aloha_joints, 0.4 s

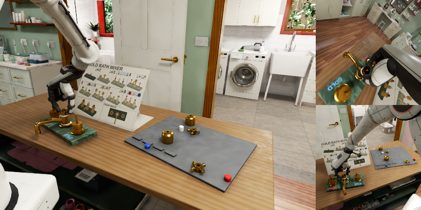R joints 3 30 100 32 61 -126, 625 106 104, 0 0 -100, 25 97 0, 21, tips 20 38 176, 24 96 177, 9 63 99, -14 59 88, -31 58 79. Torso joints 547. Base. Camera -191 -369 464, 93 6 -36, 8 -100 2
[0.051, 0.530, 1.747, 0.555, 1.063, -2.205, 0.15, 0.020, 0.038, 0.176, 0.024, 0.096, 0.177, 0.009, 0.063, 0.099, -0.014, 0.059, 0.088, -0.031, 0.058, 0.079, 0.547, 0.000, 0.000, 0.000]

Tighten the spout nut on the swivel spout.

[0.051, 0.530, 1.746, 0.554, 1.063, -2.204, 0.00, 0.001, 0.052, 0.177, 0.041, 0.082, 0.176, 0.009, 0.063, 0.099, -0.014, 0.060, 0.088, -0.030, 0.058, 0.079, 0.547, 0.000, 0.000, 0.000]
